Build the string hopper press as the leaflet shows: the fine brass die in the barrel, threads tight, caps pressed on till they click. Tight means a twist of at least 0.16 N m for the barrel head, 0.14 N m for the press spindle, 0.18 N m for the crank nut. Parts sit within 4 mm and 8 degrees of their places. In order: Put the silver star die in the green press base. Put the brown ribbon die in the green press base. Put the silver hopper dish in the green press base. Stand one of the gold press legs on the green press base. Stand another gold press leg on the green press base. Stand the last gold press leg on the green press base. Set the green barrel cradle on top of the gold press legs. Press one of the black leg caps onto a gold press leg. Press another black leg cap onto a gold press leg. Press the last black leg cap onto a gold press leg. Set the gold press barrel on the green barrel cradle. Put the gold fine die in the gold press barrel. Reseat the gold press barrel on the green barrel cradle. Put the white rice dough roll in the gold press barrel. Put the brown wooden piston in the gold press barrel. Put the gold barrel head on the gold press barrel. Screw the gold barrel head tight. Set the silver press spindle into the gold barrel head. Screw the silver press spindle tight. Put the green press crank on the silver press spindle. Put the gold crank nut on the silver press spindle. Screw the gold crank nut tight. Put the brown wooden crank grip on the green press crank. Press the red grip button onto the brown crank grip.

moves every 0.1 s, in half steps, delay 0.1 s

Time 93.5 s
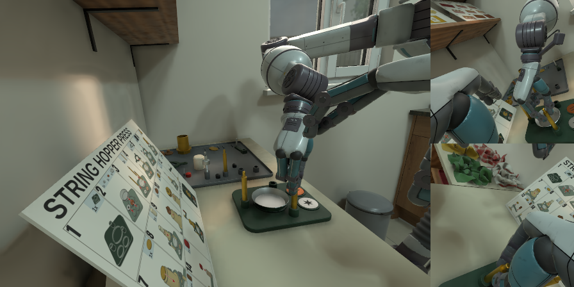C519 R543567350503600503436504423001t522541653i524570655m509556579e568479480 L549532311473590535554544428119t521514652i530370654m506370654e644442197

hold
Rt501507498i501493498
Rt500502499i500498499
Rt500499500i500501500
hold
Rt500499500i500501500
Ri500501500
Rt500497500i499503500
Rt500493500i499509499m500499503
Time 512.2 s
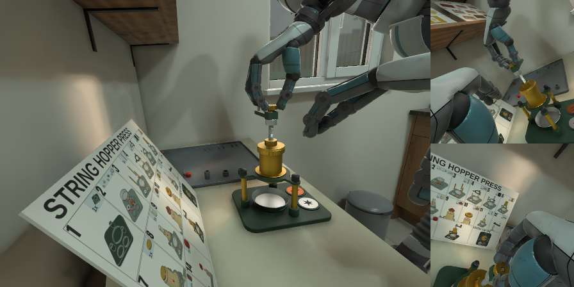C519 R533519364500600501402500519017t521540653i534576654m509578654e572417464 L549531311473590535554544429119t521514652i530370654m506370654e644442197

R500500500500504500500
R500500500500510500500
R500500500500516500500
R500500500500522500500
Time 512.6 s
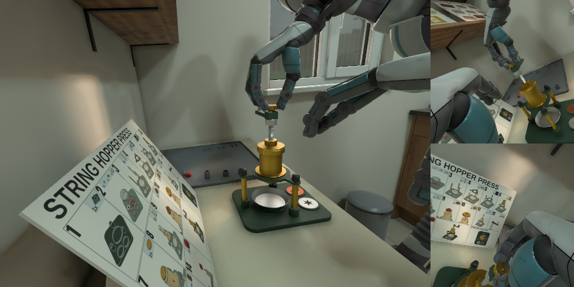C519 R533519364500600501403500526017t520540653i534576654m509579654e571417462 L549531311473590535554544428119t521514652i530370654m506370654e644442197

R500500500500526500500
R500500500500530500500t507529489m499484493e490492464
R500500500500530500500
R500500500500522500500
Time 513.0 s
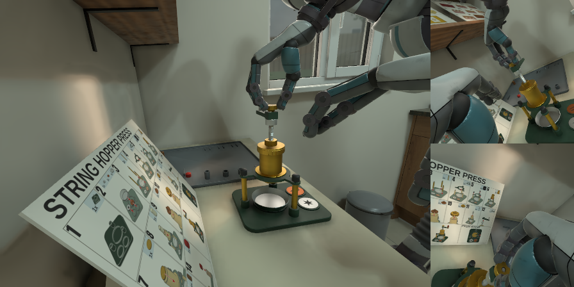C519 R533519364500600501410499544017t518540653i534576654m509580655e569416456 L549531310473590535554544428119t521514652i530370654m506370654e644442197

R501500502502514499500
R500500503502512499500t511529490m498482493
R501500502500512500500
R501500502500512500500
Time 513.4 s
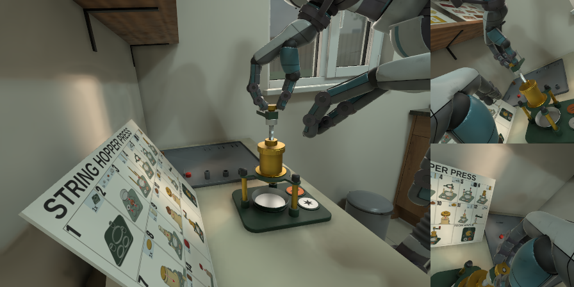C519 R533519364500600501414499552014t524542653i533573653m508580655e568416453 L549531311473590535554544428119t521514652i530370654m506370654e644442197

R501500502500512500500t503527490i499491497
R501500502500518500500
R501500502500524500500e493498477
R500500500500500500500t501527490i498493498m500481492
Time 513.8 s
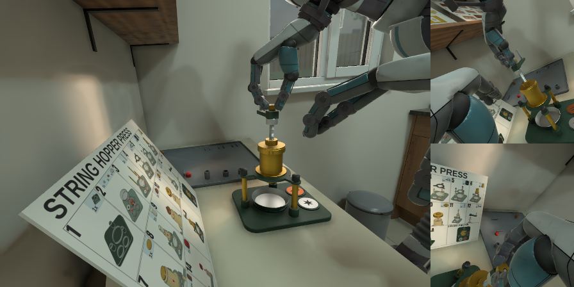C519 R533519364500600501421499561013t524542653i534571653m508580655e567416450 L549531311473590535554544428119t521514652i530370654m506370654e644442197

hold
hold
hold
R501500502
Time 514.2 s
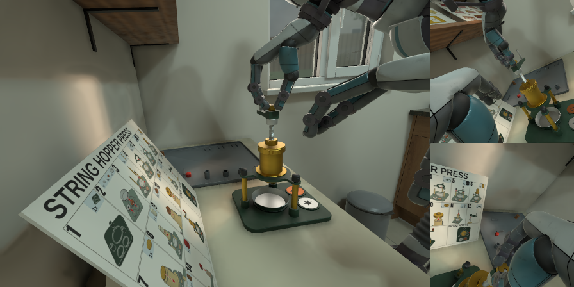C519 R533519364500600501418499557013t524542653i533570653m508580655e567416451 L549531311473590535554544428119t521514652i530370654m506370654e644442197

Rt501524491i499495498m500482492
Rt500511497i500498499m500492497
Rt500499500i500501500m499500500
Rm499500500
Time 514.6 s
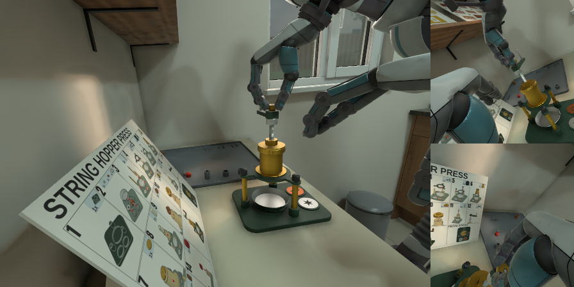C519 R533519364500600501418499557015t524541653i533571653m508581655e568416451 L549531311473590535554544429119t521514652i530370654m506370654e644442197

Rm500501500
Rt500500499i500501500
Rt500499500i500502500m500501500
Rt500494500i500508500m500505499
Rt499491500i500512501m501506499
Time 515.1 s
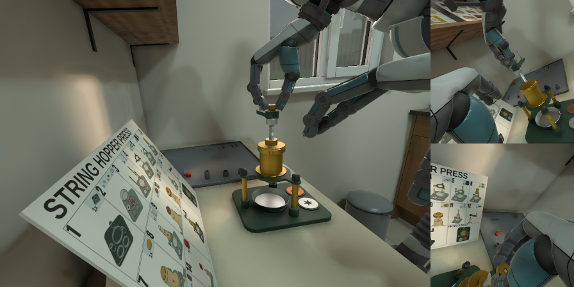C519 R533519364500600501418499558020t524538653i533575653m508584655e567416451 L549531311473590535554544429119t521514652i530370654m506370654e644442197

Rt498494500i500513501m501504499
Rm501500500
Ri500501500m500497500
Rm500496500
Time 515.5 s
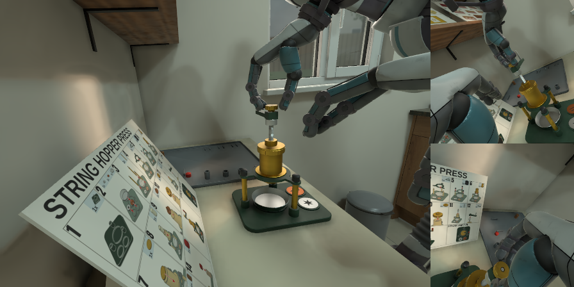C519 R533519364500600501418499558034t522532653i533587654m509586654e568416451 L549531311473590535554544428119t521514652i530370654m506370654e644442197

R500498500i500497500
hold
hold
hold
Rt500501500i500499500m500498500
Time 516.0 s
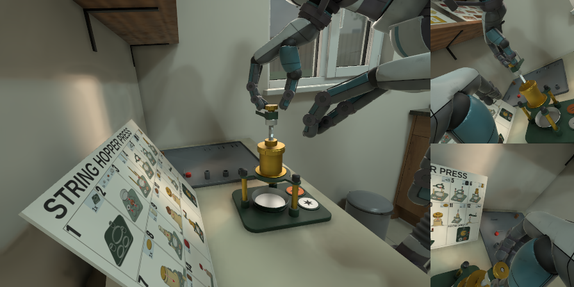C519 R533518364500600501418499558031t522532653i533584654m509583654e568416451 L549531311473590535554544428119t521514652i530370654m506370654e644442197

R501502502500502500500t500504500i500496500m500496500
Rm500496500
R500502500500502500500t499504500i500496500m500496500
R500500500500502500500t499503500i500496500m500501500
R500500500500504500500t500503500i500496500
